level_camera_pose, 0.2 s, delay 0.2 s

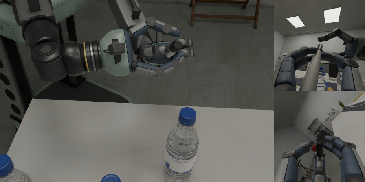R 80 326 492, 99 -8 14, 15 72 -68, 30, tips 0 -24 146, 12 23 147, -12 23 147. L 81 357 527, 16 -66 -73, -98 0 -20, 9, tips 0 12 129, 12 -13 130, -12 -15 131. Camera 624, 1 68 74, 100 -1 0
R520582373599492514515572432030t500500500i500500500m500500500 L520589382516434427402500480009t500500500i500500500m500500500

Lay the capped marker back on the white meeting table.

R520585377599491513516573433030i500501500m500499500 L520589382516434427402500480000t500496497i500505498m500505497
